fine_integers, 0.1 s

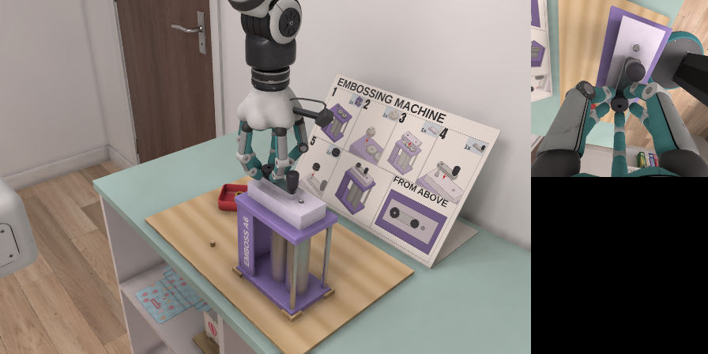R 574 -8 244, 0 0 -100, -75 66 0, 32, tips 0 -24 146, 23 -7 147, 14 20 146, -14 20 146, -23 -7 146. Base. Camera 74 -512 653, 60 61 -52, 72 -69 1
57408,-766,24444,-12994,28537,41,3212,0,-2368,14626,2278,-719,14658,1410,1978,14633,-1418,1962,14646,-2322,-745,14640,0,0,0

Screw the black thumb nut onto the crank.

57367,-837,24456,-12783,28735,-16,2095,0,-1968,14626,1778,-619,14658,1210,1578,14633,-1118,1562,14646,-1922,-644,14640,3,-2,0
